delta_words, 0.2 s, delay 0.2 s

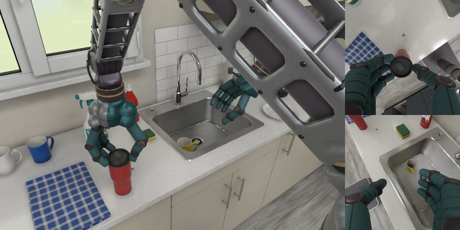R 244 606 988, -57 82 -4, -5 1 100, 107, tips 0 -68 232, 37 66 235, 0 67 235, -37 66 234. L -184 581 656, -1 100 2, 99 1 -11, 74, tips 0 48 232, 37 -40 233, 0 -55 235, -37 -41 233. Camera 1672, 0 54 84, 100 -1 0

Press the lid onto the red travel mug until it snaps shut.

R right 0 tipaway 0 open 1t500499500i500500499m500500500r500501500 L right 1 down 7 near 1 tipaway 0 close 15t500476494i500507498m500525496r500508498
